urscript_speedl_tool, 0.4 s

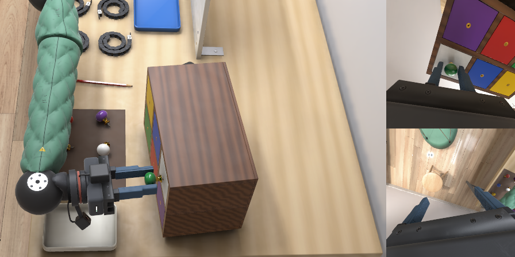R -582 822 759, 0 100 0, 79 0 61, 110. L 24 1057 663, 98 0 18, -18 15 97, 36. Camera 1222, 8 80 60, 99 -10 0

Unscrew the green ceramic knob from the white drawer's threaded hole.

speedl(in_tool([0.000, 0.000, 0.000, 0.00, 0.00, 0.00]), a=5) # right
rq_move(0) # right
speedl(in_tool([0.001, 0.001, -0.001, 0.01, -0.01, 2.19]), a=5) # left
rq_move(171) # left
